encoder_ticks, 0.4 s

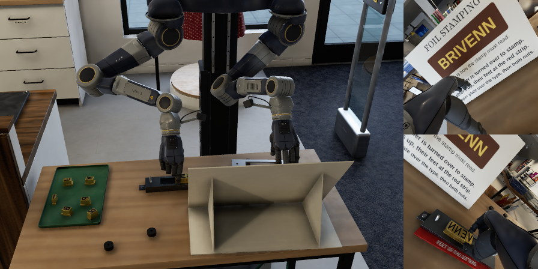R joints 71 61 -116 118 18 -65 65, 419 -193 39, 0 0 -100, 100 2 0, 11, tips 15 28 124, 15 63 125, 7 45 62, -10 43 56, -22 41 51. L joints -75 45 81 113 -33 -78 -24, 471 116 110, 0 -1 -100, -100 0 0, 96, tips 15 12 123, 21 -106 124, 4 -106 125, -13 -107 122, -28 -104 102. Torso joints 637. Base. Camera 1561 -200 927, -84 6 -54, 8 100 -1
2852,2738,724,3392,2253,1311,2790,11,15,28,124,15,63,125,7,45,62,-10,43,56,-22,41,51,1198,2560,2967,3329,1672,1155,1775,96,15,12,123,21,-106,124,4,-106,125,-13,-107,122,-28,-104,102,637,0,0,2048

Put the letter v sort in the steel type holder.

2851,2738,724,3392,2254,1311,2791,16,14,24,124,15,67,126,7,45,62,-10,43,55,-21,41,51,1198,2560,2967,3329,1672,1155,1775,96,15,12,123,21,-106,124,4,-106,125,-13,-107,122,-28,-104,102,637,0,0,2048
